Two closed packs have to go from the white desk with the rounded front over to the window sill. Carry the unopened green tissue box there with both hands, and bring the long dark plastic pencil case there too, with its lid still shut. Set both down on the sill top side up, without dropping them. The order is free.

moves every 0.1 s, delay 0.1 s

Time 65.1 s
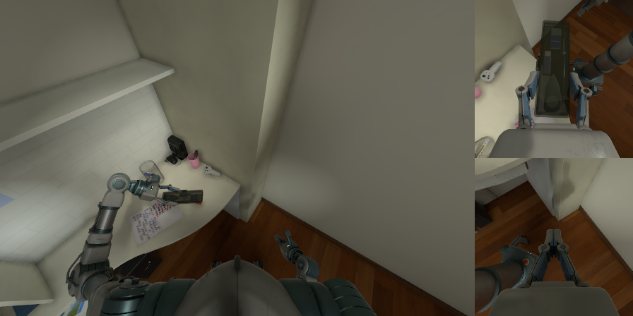C550 R553727298470571564591501541000e546688187 L430666329574567505507500400056e375667257 E500550

B496510512
B494514516
B492517521
B490521526
B488525531
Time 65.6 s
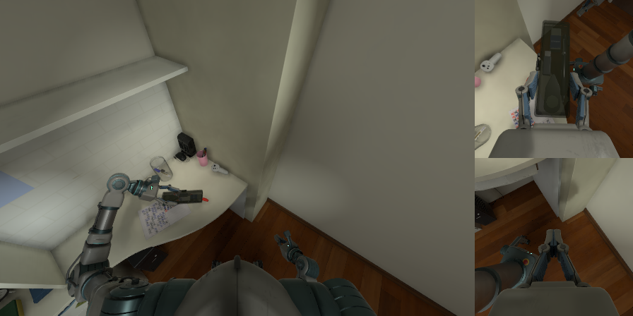C550 R552727298470571564591501541000e544688186 L429666328574567505507500400056e373667257 E500550

L498498498 B486528536
B484532540
B482535544
B480538548
B479541552
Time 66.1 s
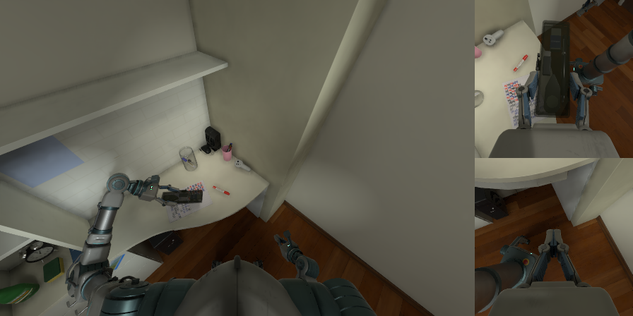C550 R552727298470571564591501541000e545688186 L430666328574567505507500400056e374667257 E500550

B478544556
B476547560
B474550564
B472552566
B471554569
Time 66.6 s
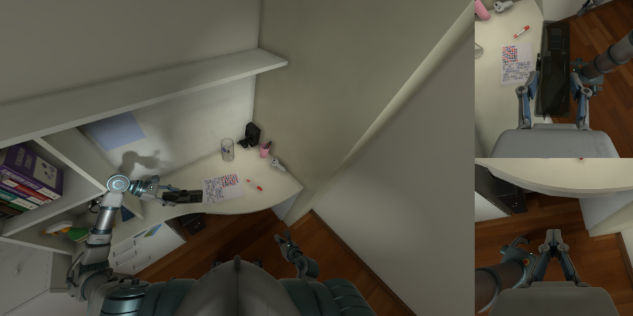C550 R552727297470571564591501541000e545688186 L430666328574567505507500400056e374667257 E500550

B470557573
B469558575
B467560577
B466562579
B466563580
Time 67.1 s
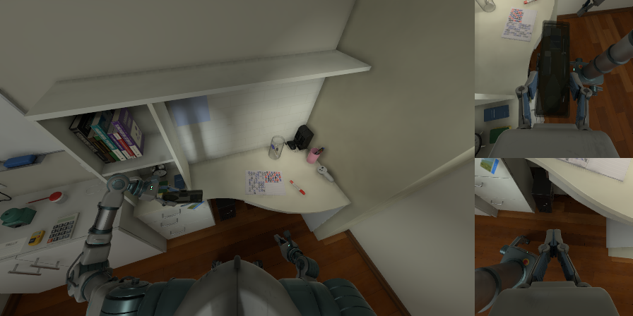C550 R552727297471571564591501541000e545688186 L430666328574567505507499400056e375667257 E500550

B465564582
B464565584
B464565584
B464566585
B463566586
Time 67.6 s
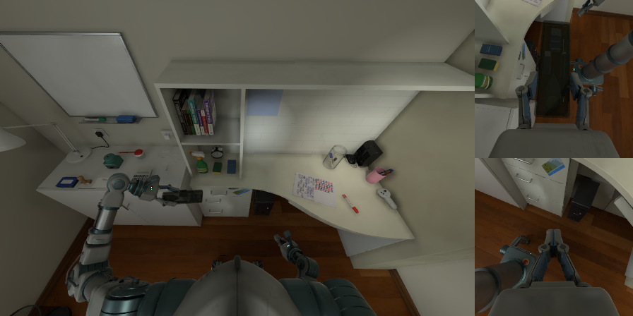C550 R553727297471571564591500541000e546688186 L431666328574567505507500400056e376667257 E500550

B463567586
B463566585
B464566585
B464566585
B464565584
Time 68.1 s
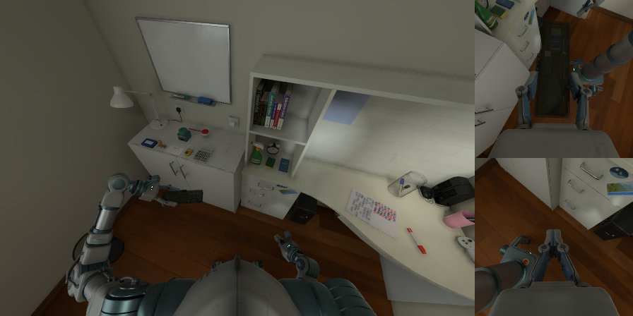C550 R553727297471571564591500541000e547688186 L431666328574567505507500400056e376667257 E500550

B465564582
B466562580
B467561578
B468559577
B469557574
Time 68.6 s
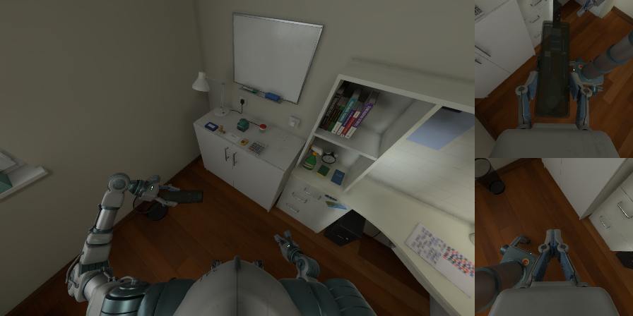C550 R554727298471571564591500541000e547688187 L431666328574567505507500400056e376667257 E500550

B470556571
B471554569
B473551565
B474549562
B476546559
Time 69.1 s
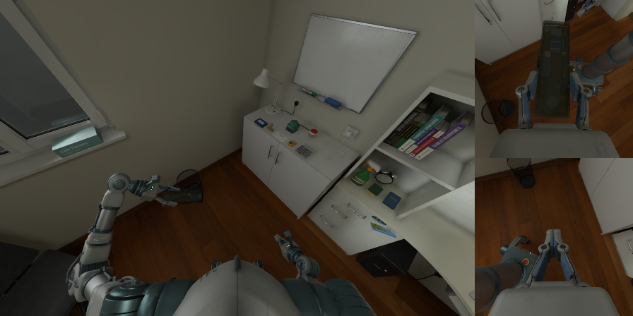C550 R554727298471571564591500541000e548688187 L431666329574567505507500400056e377667257 E500550

B478543555
B480540551
B481537546
B483534543
B485530538
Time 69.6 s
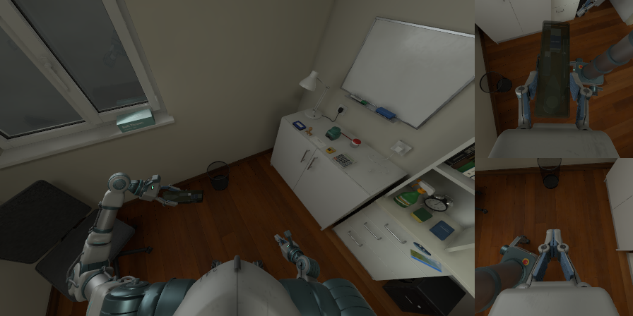C550 R554727298471571564591500541000e548688187 L432666329574567505507500400056e377667258 E500550

B487527534
B488523530
B490520525
B493516520
B495512515
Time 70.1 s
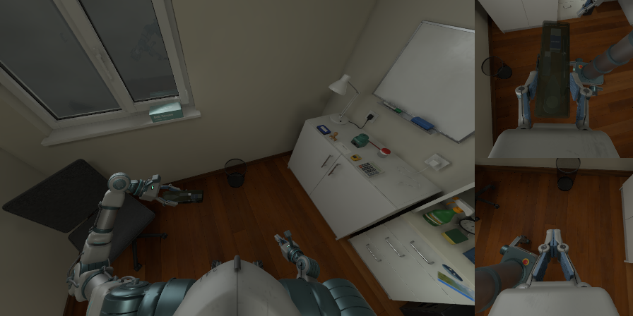C550 R554727298471571564591500541000e548688187 L432666329574567505507500400056e377667258 E500550

B496508510
B498504505
hold
hold
hold
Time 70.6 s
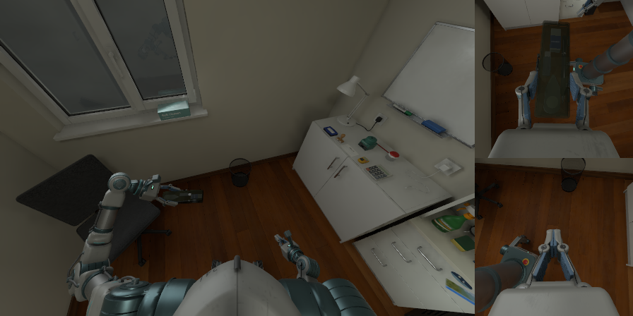C550 R554727298471571564591501541000e547688187 L431666329574567505507500400056e376667258 E500550

hold
hold
hold
B501500500
B505501501
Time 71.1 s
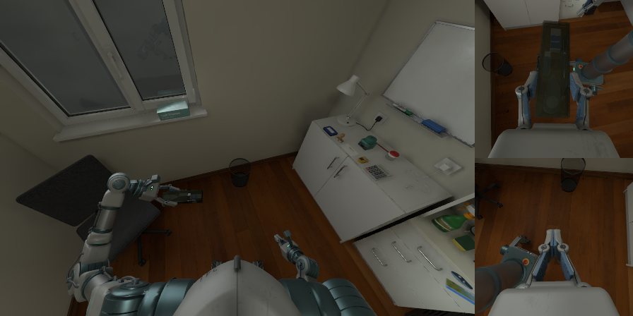C550 R553727298471571564591500541000e546688187 L430666329574567505507500400056e375667258 E500550

B511503502
B516505504
B521506505
B527508506
B533510507
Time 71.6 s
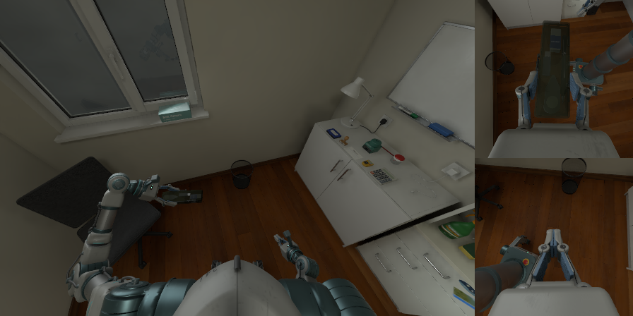C550 R552727298470571564591501541000e545688188 L430666329574567505507500400056e374667258 E500550

B537511508
B542512509
B546514510
B550515511
B554516512
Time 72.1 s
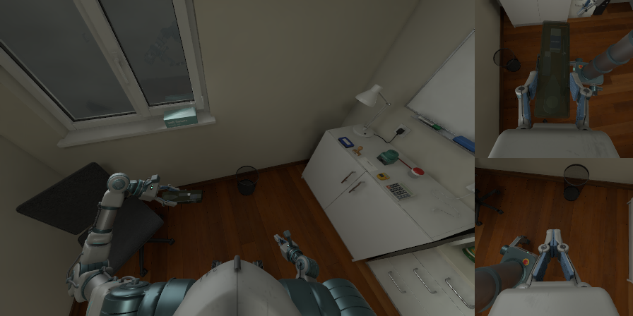C550 R552727298470571564591501541000e545688187 L430666329574567505507500400056e374667258 E500550

B558517512
B561518513
B563519514
B565520514
B567521515
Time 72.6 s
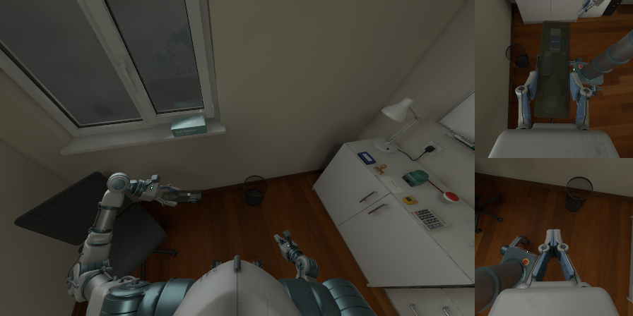C550 R552727298470571564591501541000e545688187 L430666329574567505507500400056e375667257 E500550

B570521515
B570521515
B571521515
B571522516
B571522516
